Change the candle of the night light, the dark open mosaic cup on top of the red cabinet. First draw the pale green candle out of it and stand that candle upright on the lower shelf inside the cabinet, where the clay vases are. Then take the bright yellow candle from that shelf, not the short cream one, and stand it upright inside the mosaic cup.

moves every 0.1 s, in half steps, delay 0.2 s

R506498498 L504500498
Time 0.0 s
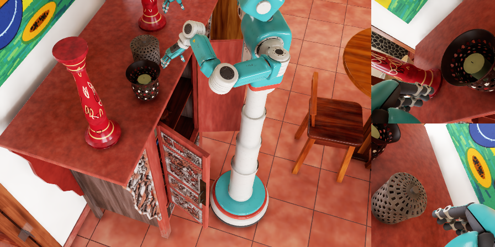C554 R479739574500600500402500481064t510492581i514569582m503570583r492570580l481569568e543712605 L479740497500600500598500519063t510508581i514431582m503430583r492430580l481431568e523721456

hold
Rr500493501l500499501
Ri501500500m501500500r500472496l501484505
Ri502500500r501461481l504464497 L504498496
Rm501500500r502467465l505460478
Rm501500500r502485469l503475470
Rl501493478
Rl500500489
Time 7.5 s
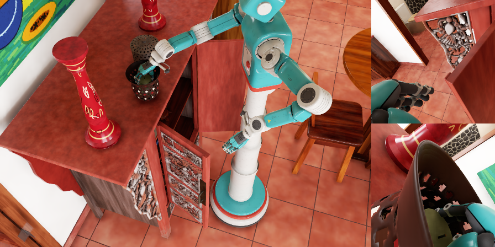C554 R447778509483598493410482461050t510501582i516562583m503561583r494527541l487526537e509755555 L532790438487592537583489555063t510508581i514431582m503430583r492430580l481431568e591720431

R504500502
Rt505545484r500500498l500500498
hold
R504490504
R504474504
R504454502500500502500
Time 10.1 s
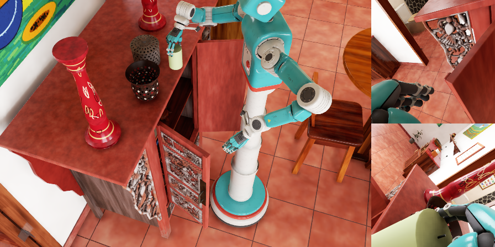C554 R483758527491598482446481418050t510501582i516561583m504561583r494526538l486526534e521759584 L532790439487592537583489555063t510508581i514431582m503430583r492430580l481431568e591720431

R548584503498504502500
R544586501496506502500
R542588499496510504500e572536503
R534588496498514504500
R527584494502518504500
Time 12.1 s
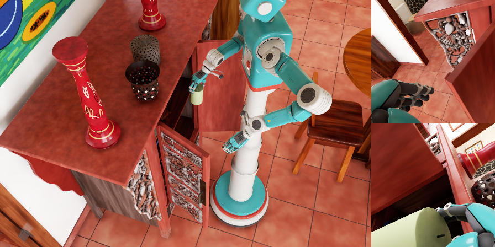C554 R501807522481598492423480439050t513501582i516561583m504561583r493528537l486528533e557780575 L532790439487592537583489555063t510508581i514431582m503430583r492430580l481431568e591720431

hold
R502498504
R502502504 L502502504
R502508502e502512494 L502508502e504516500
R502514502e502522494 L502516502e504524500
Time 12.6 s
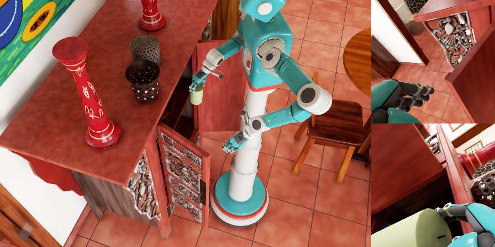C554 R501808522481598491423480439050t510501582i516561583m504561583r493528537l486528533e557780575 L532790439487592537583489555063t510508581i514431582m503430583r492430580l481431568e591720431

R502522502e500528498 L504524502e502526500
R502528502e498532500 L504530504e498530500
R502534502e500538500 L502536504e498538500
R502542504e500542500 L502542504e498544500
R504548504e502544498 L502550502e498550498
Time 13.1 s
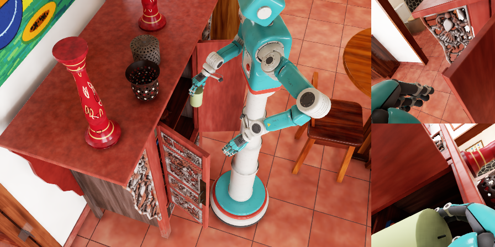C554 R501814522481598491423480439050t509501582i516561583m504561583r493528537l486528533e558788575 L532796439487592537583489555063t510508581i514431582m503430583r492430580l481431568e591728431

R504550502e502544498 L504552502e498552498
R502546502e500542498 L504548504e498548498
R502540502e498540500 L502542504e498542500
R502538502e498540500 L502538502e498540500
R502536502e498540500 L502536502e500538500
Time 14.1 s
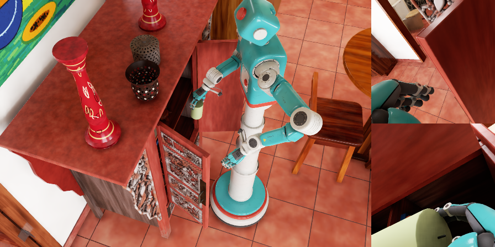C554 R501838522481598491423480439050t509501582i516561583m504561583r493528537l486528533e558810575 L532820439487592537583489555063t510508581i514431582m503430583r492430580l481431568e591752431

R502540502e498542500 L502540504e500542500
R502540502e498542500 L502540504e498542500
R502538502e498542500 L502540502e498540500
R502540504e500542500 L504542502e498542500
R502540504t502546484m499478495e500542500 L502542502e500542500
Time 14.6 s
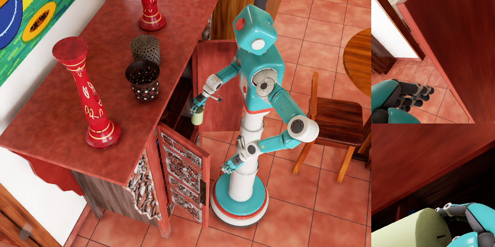C554 R501849522481598491423480439050t512501582i516561583m504560583r493528537l486528533e558822575 L532831439487592537583489555063t510508581i514431582m503430583r492430580l481431568e591763431

R502538502e498542500 L502538504e500542500
R502540502e498542498 L502540504e498542500
R502540502e500542498 L502542502e498542500
R502538502e500542500 L502540502e498540500
R502540502500502500500e498542500 L504540502e498542500
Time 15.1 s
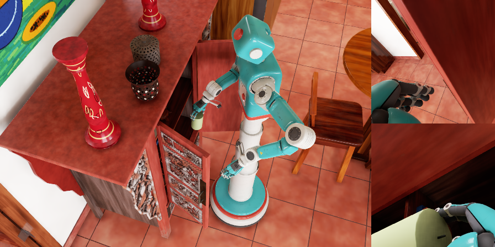C554 R501861522481598491423480439050t510501582i516561583m504560583r493528537l486528533e558833574 L532843439487592537583489555063t510508581i514431582m503430583r492430580l481431568e591774431

R502538502e498542500 L504540502e500540500
R502538502e500542500 L502540502e498542500
R502540502e500542500 L502540504e498542500
R502540502e500542500 L502540504e498542500
R502538502e500542500 L502540502e498542500
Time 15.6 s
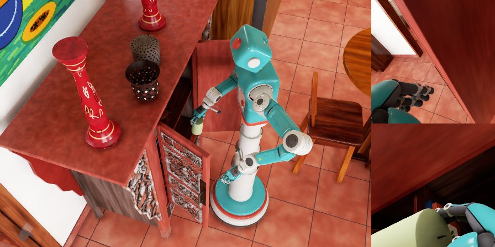C554 R501872522481598492423480440050t510501582i516561583m504561583r493528537l486528533e558844574 L533854439487592537583489555063t510508581i514431582m503430583r492430580l481431568e591785431

R502538502e498542500 L502540502e498540500
R502540502e498542500 L502540502e498542500
R502540502e500542500 L502540502e498542500
R502540502t502545484e500542500 L502540502e498542500
R502538502e500542500 L502540502e498542500
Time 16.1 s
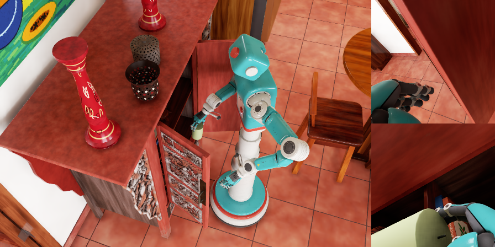C554 R501883522482598492423480440050t511501582i516561583m504561583r493528537l486528533e558855574 L533865439487592537583489555063t510508581i514431582m503430583r492430580l481431568e591796431

R502538502e498542500 L502540502e498542500
R502536502e498542500 L502538502e498540500
R502532502e498542500 L502534502e500536502
R502526502e498542500 L502528502e500532502
R502520502t507545485m500477495e498530500 L502522504e500524502
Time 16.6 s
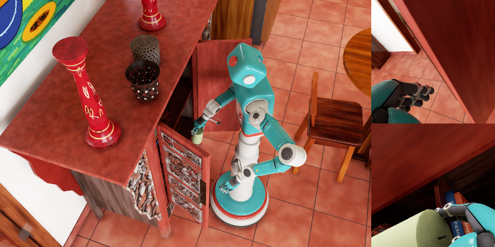C554 R501894522482598492423480440050t507501582i516561583m504561583r493528537l486528533e558867574 L532876439487592537583489555063t510508581i514431582m503430583r492430580l481431568e591807431

R500514502e498518500 L502514504e498516500
Re500508500 L502506502
hold
hold
hold
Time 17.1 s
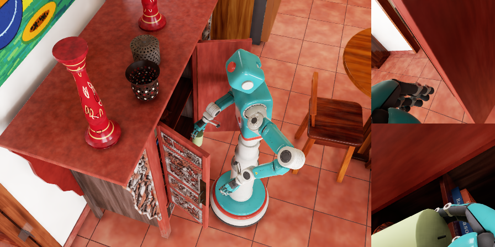C554 R501898522481598492423480440050t510501582i516561583m504560583r493528537l486528533e558871574 L532880439487592537583489555063t510508581i514431582m503430583r492430580l481431568e591810432

R502502502 L502502502
R502506502e500508500 L502508502e498510500
R502512502e500516500 L502514502e498518500
R502520502e500522500 L502522502e498524500
R502528502e500528500 L502528502e498530500
R502534502e498536500 L502534502e498536500
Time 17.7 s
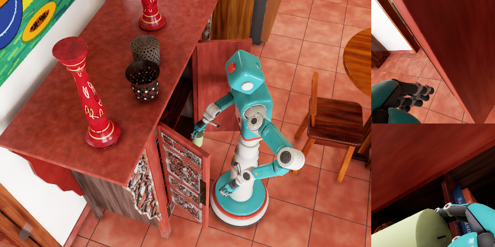C554 R501900522482598492423480440050t510501582i516561583m504561583r493528537l486528533e558874574 L533883439487592537583489555063t510508581i514431582m503430583r492430580l481431568e591813432

R502540502e498540500 L502540502e498542500
R502546502e500542500 L502546502e496548498
R502548502e500542498 L502550502e496550498
R502544502e500542498 L502548502e496548498
R502542502e500542500 L502544502e496544500
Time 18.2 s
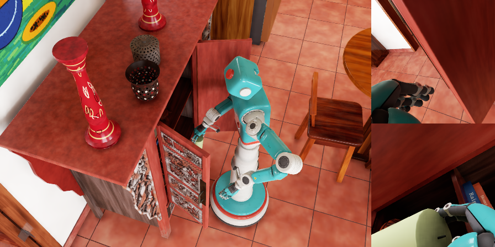C554 R501912522482598492423480440050t510501582i516561583m504561583r493528537l486528533e559884574 L533894439487592537583489555063t510508581i514431582m503430583r492430580l481431568e590825432

R502540502e498542500 L502540502e498542500
R502540502e498542500 L502540502e498542500
R502540502e498542498 L502540502e498542500
R502540502e498542498 L500542502e496544500
R502538502e498542500 L500540502e496542500
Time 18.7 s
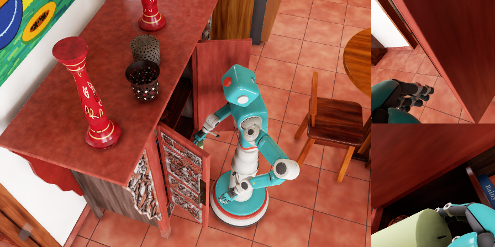C554 R501924522482598492423480440050t510501582i516561583m504561583r493528537l486528533e559895574 L533906439487592537583489555063t510508581i514431582m503430583r492430580l481431568e590836432

R502540502e498542500 L502540502e498542500
R502540502e498542498 L502540502e498540502
R500542502e498542498 L502542502e496542500
R500540502e498542498 L502542502e498542500
R502538502e498542500 L502540502e498540502
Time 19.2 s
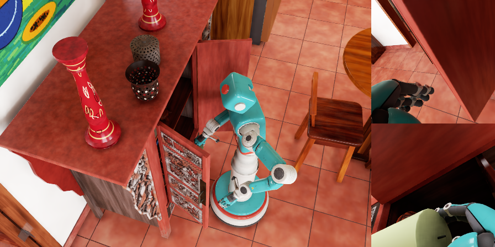C554 R501935522482598492423480440050t510501582i516561583m504561583r493528537l486528533e559907574 L532917439487592537583489555063t510508581i514431582m503430583r492430580l481431568e590847432

R502540502e498542500 L502542502e498542502
R502540500e498542498 L502540502e498542502
R502542500e498542498 L502542502e496544500
R502540502e498542500 L502542502e496542500
R502542502e498542500 L502542502e496544500
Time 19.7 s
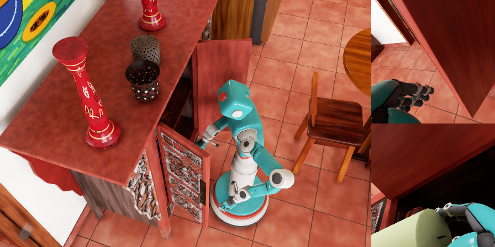C554 R501946522481598492423480440050t510501582i516561583m504561583r493528537l486528533e559918574 L533929439487592537583489555063t510508581i514431582m503430583r492430580l481431568e590858433

R502540502e498542498 L500540502e498542502
R502540502e498542498 L500542502e496544502
R502542502e498542498 L502544502e496544502
R502542500e498542498 L502544500e496544502
R502540500e498542498 L502542500e498542502
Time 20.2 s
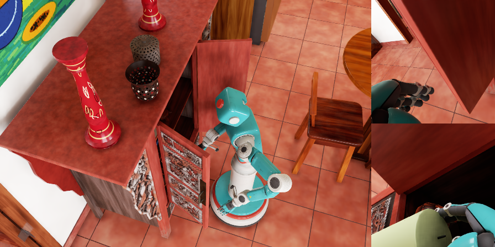C554 R501958522482598492423480440050t510501582i516561583m504561583r493528537l486528533e559929574 L532940439487592537583489555063t510508581i514431582m503430583r492430580l481431568e589870434

R500540502e498542498 L502540502e498542502
R500540502e498542500 L502540502e496540502
R502540502e498542500 L502540502e496542502
R502540502e498542498 L502542502e496542502
R502542502e498542498 L500542502e496544502
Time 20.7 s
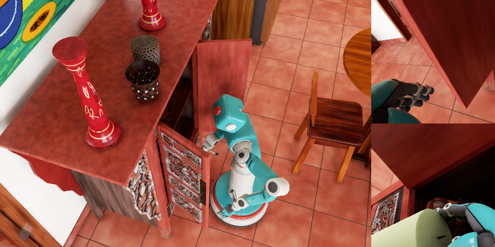C554 R501970522482598492423480440050t510501582i516561583m504561583r493528537l486528533e559940574 L533952439487592537583489555063t510508581i514431582m503430583r492430580l481431568e589881435

R500540500e498542498 L500542502e496544502
R500538500e498540498 L502540502e498540502
R502536502e498538498 L502538500e498538504
R502536502e500540500 L502536500e496536504
R500532502e498542498 L502532502e496532506
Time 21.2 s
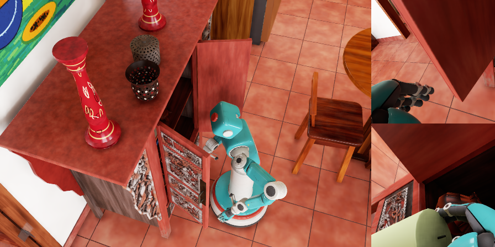C554 R501981522482598492423480440050t510501582i516561583m504561583r493528537l486528533e559951574 L533963439487592537583489555063t510508581i514431582m503430583r492430580l481431568e589892436

R500524500e498536498 L500526502e496526506
R502516500e498524498 L500518502e498520502
R502510500e498514500 L502510500e498514500
Re498506500 L502504500
R500500502
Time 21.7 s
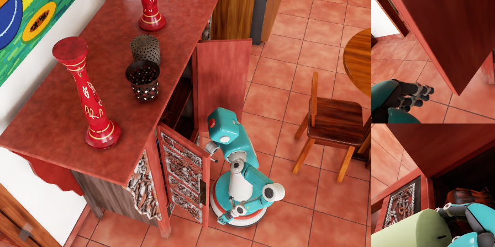C554 R501988522482598492423480440050t510501582i516561583m504561583r493528537l486528533e559959574 L532970439487592537583489555063t510508581i514431582m503430583r492430580l481431568e588898437

hold
hold
hold
R483496511508508495500
R466494522515516489500
R468496532515520483500
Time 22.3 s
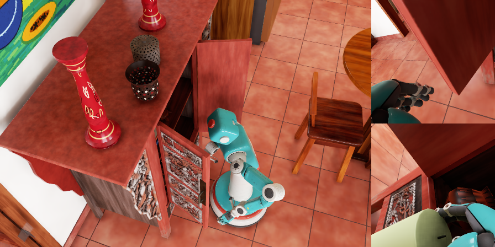C554 R501989522482598493422481440050t510501582i516561583m504561583r493528537l486528533e558960573 L533971439487592537583489555063t510508581i514431582m503430583r492430580l481431568e588898437

R479498541512524477500
R489498545506526474500 L502500502
R493500546504526474500
R497498548502526476500
R498496550500528476500
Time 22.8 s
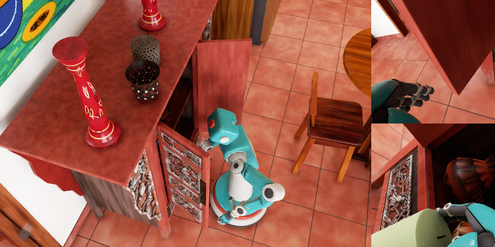C554 R495988532501600505410503457050t510501582i516561583m504561583r493528537l486528533e552962570 L533971439487592537583489555063t510508581i514431582m503430583r492430580l481431568e588898437

R498492552496528476500
R496486556493528479500
R492474560489530485500
R485462563485530491500
R473450564482528503500
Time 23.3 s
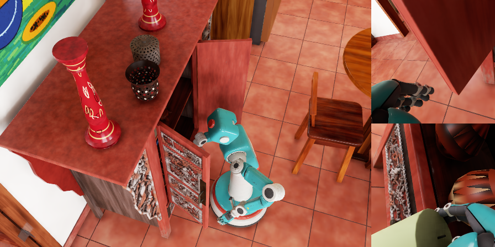C554 R494986546523597498404522480050t510501582i516561583m504561583r493528537l486528533e549962573 L533971439487592537583489555063t510508581i514431582m503430583r492430580l481431568e588898437

R464440562481524513500
R460436557484520523500
R458438553488516529500
R458444549496516532500
R459454547502518532500
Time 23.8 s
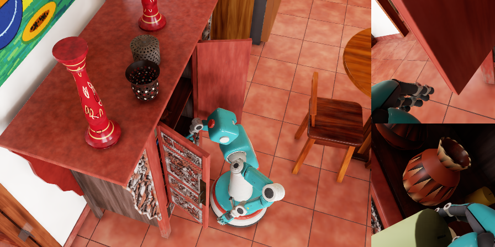C554 R485972562511597478401511500050t510501582i516561583m504561583r493528537l486528533e545960578 L533971439487592537583489555063t510508581i514431582m503430583r492430580l481431568e588898437

R459470545510520527500
R459484543519522521500
R459498541523524516500e479506490
R457508543525524512500
R453518547528524506500
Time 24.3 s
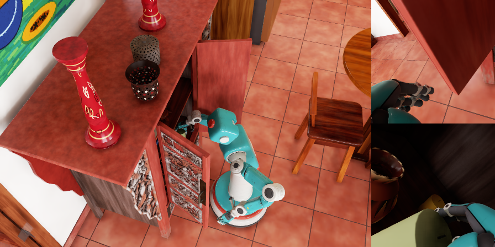C554 R473963574484598487402486517050t510501582i516561583m504561583r493528537l486528533e540960578 L533971439487592537583489555063t510508581i514431582m503430583r492430580l481431568e588898437

R448522550526524500500
R446524554518524497500
R446526558506524494500
R452526559497522492500
R462528553493520491500
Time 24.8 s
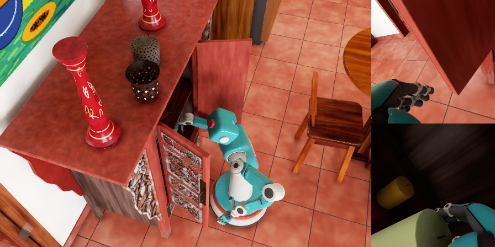C554 R459969588482598511408479534050t510501582i516561583m504561583r493528537l486528533e529959578 L533971439487592537583489555063t510508581i514431582m503430583r492430580l481431568e588898437

R477536534496514494500
R491544515
R498540504
R502530500
R502516500
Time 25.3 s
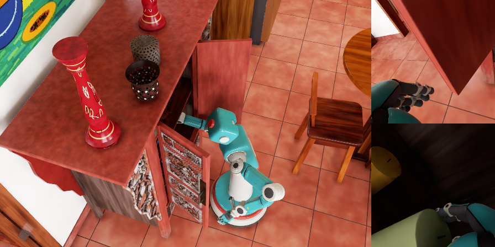C554 R452980598488599509412485546050t510501582i516561583m504561583r493528537l486528533e524958577 L533971439487592537583489555063t510508581i514431582m503430583r492430580l481431568e588898437

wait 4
R502496498
hold
R500496498
hold
hold
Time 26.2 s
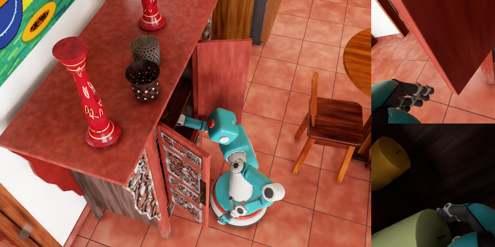C554 R452983597488599510412485546050t510501582i516561583m504561583r493528537l486528533e524958576 L533971439487592537583489555063t510508581i514431582m503430583r492430580l481431568e588898437

hold
R502500500
R502504500
R502506500
R502506500t503545484i497479498m501477495
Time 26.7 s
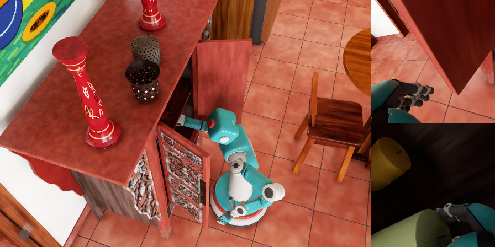C554 R451983597488599510412485546050t510501582i516561583m504561583r493528537l486528533e524958576 L533971439487592537583489555063t510508581i514431582m503430583r492430580l481431568e588898437

R502506500
R502506500
R502506500
R502496500
hold
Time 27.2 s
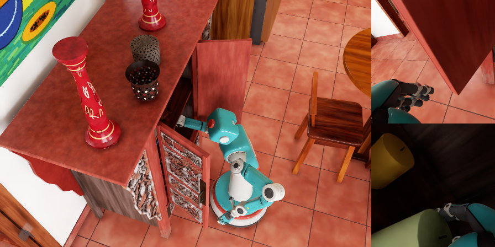C554 R451985597488599510412485546050t508502582i516561582m506561583r493528537l486528533e524959576 L533971439487592537583489555063t510508581i514431582m503430583r492430580l481431568e588898437

hold
hold
Rt507545485
hold
R502498500t503527496i498488500m499486498
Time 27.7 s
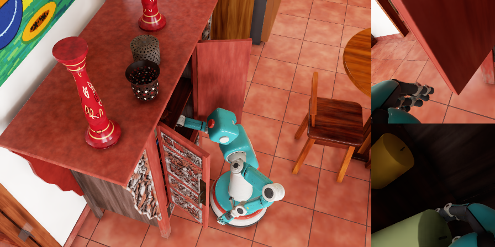C554 R452985597488599510412485546050t508501582i516561582m506561583r493528537l486528533e524959576 L533971439487592537583489555063t510508581i514431582m503430583r492430580l481431568e588898437

Rt499503500i500499500m500499500
Rt498498500i500502500m500502500
Rt498497500i500504500m501504500
Rt499493499i500508499m501508500r500500501l500500501
Rt500494499i500507499m500507500r500500502l500499502
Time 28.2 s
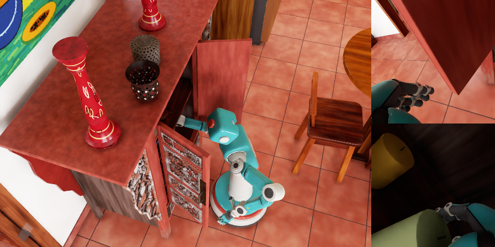C554 R452985597488599510412485546056t509497582i516564582m505563583r493528537l486528533e524959576 L533971439487592537583489555063t510508581i514431582m503430583r492430580l481431568e588898437

R500500500t501496500i500504500m499504500r500499502l500498504
Rt502499500r500499504l500499502
Rr500500503l501499502
Rt501500500i500499500m499500499l501499502
R502492500r500500501
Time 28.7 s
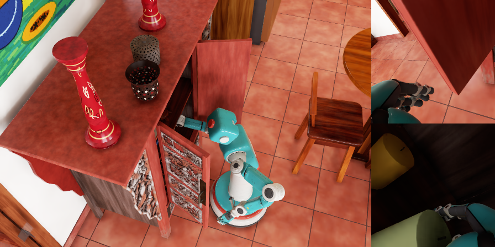C554 R451985597488599510412485546064t510492581i516570582m505570583r493527541l486526537e524959576 L533971439487592537583489555063t510508581i514431582m503430583r492430580l481431568e588898437

R502478500r500500501
R500460500l500500501
R494446498500498500500r500500501
R476450492498494500500
R451474482498488498500
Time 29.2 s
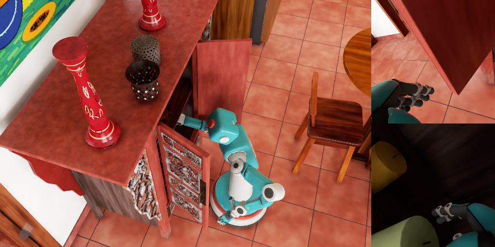C554 R451977597488599510412485545064t510492581i516570582m504570582r493527543l486525539e522957577 L533971439487592537583489555063t510508581i514431582m503430583r492430580l481431568e588898437

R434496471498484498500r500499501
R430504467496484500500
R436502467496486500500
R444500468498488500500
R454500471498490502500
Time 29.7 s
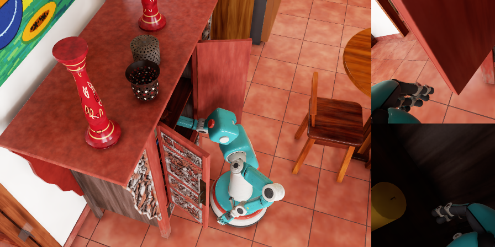C554 R435975590489599505407487534064t510492581i516570582m504570582r493526544l486525539e508950574 L533971439487592537583489555063t510508581i514431582m503430583r492430580l481431568e588898437

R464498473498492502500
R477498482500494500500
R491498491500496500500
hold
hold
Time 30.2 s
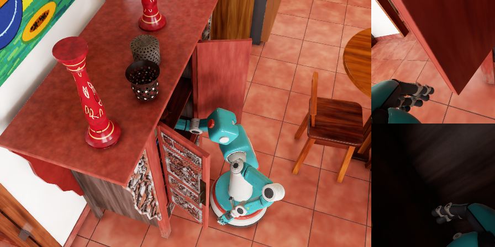C554 R426975584488599504405488528064t510492581i516570582m504570582r493526544l486525539e500945570 L533971439487592537583489555063t510508581i514431582m503430583r492430580l481431568e588898437

hold
R505500486498504498500
R508502471498508496500
R511504455496512494500
R512504443497514492500
